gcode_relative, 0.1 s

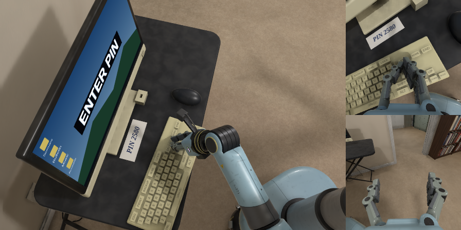R 457 -417 159, 86 35 -38, 38 -92 2, 104. L 453 412 36, 47 27 -84, 21 -96 -19, 0. Camera 198 608 922, 35 -25 -90, -52 -86 3

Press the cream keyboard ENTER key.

T2 G91 G1 X-0.1 Y0.1 Z-1.5
